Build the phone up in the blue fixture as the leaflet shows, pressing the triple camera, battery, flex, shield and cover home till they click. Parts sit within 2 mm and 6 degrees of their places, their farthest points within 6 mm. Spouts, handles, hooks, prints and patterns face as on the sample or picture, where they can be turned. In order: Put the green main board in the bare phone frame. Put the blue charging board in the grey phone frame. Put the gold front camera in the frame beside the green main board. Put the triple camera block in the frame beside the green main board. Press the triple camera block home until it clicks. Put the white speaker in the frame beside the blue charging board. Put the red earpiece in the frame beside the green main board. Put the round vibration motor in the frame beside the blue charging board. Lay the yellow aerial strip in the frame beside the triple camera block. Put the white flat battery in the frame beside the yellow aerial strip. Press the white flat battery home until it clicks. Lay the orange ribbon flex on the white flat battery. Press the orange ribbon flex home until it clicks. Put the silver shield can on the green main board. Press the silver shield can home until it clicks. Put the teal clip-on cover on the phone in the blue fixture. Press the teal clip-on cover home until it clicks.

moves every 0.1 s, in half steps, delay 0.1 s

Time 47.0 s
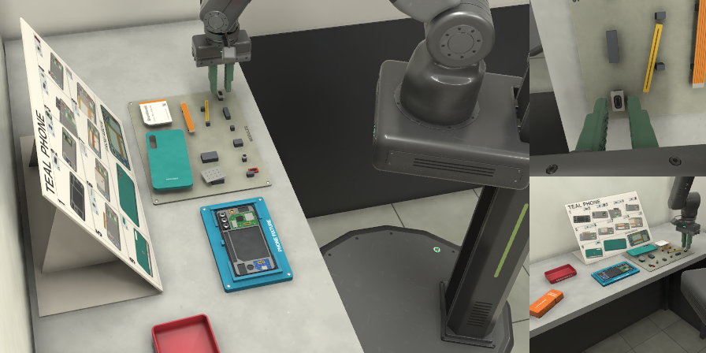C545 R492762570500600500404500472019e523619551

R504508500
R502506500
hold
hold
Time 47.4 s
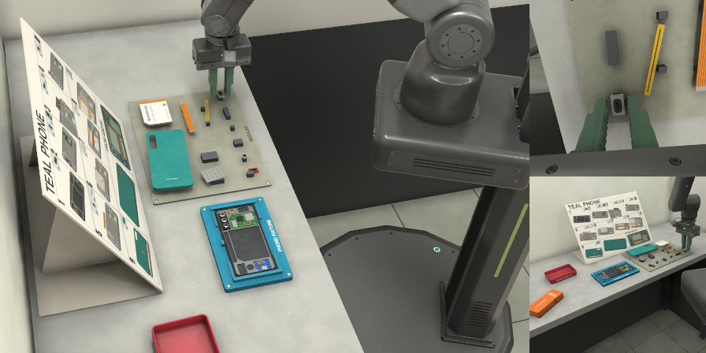C545 R492764570500600500404500472019e522620551

hold
R502498500500500500497
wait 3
R502500500500500500497
hold
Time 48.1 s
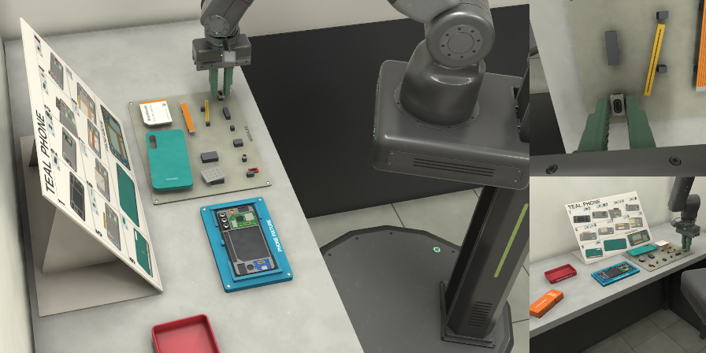C545 R492764570500600500404500472013e522620551

R500500500500500500497
hold
R502498500500500500497
hold
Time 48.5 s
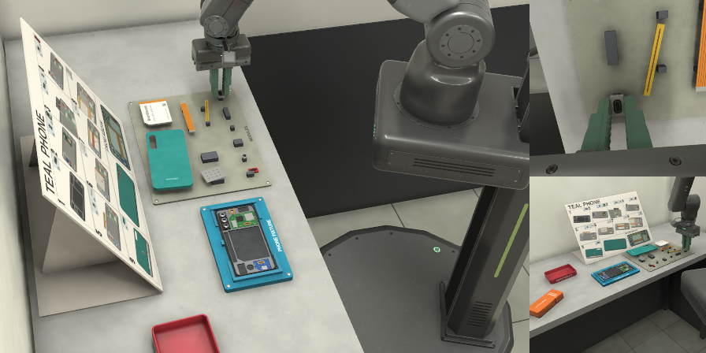C545 R492764570500600500404500472012e522620551

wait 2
R502490498
R501478494
R504468479
R508466459
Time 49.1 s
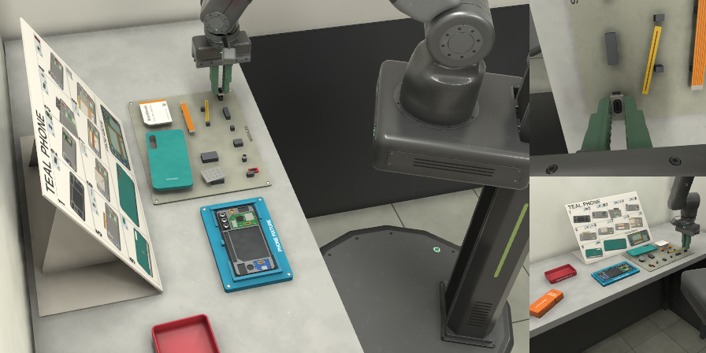C545 R492760568500600500404500472012e525617549

R511476432
R511490410
R514498400
R513500396
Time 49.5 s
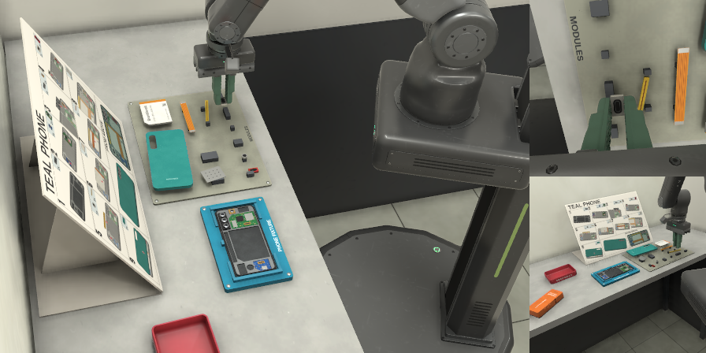C545 R494757550500600501404500472012e529613537

R515498396498500500500
R515498396
R513498396
R513500396
